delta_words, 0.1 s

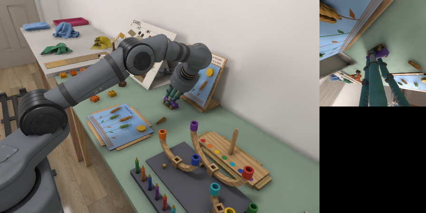R 49 508 840, -29 84 45, 46 54 -71, 28. Base. Camera 1276, 0 55 84, 100 -1 0

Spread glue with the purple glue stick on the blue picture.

R up 7 near 1 tipaway 0 close 8 B500500500
